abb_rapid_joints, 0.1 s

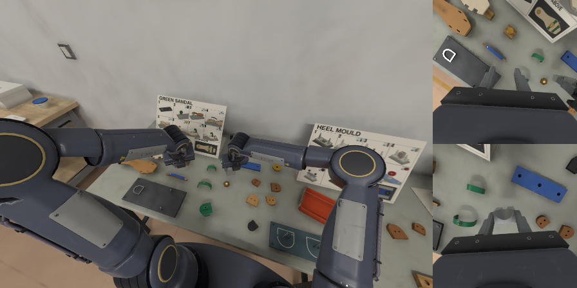R joints -8 62 45 86 111 -62 46, 499 93 96, 22 12 -97, 50 -87 0, 45. L joints 12 4 13 123 133 -46 64, 399 293 178, 28 19 -94, 56 -83 0, 42. Torso joints 514. Base. Camera 50 26 710, 67 21 -71, 30 -95 0
T_ROB_R: MoveAbsJ [-7.6,62.2,44.9,85.9,110.6,-62.2,46.4], vmax, fine, tool0;
T_ROB_R: g_MoveTo 44.8;
T_ROB_L: MoveAbsJ [11.9,4.1,13.5,122.5,133.0,-46.0,63.9], vmax, fine, tool0;
T_ROB_L: g_MoveTo 41.8;
Set_torso [513.5];
Set_base [0.0,0.0,0.0];

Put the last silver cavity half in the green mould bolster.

T_ROB_R: MoveAbsJ [-0.1,56.1,48.5,95.9,112.0,-60.1,38.0], vmax, fine, tool0;
T_ROB_R: g_MoveTo 34.7;
T_ROB_L: MoveAbsJ [11.8,4.1,13.5,122.5,132.9,-46.0,64.0], vmax, fine, tool0;
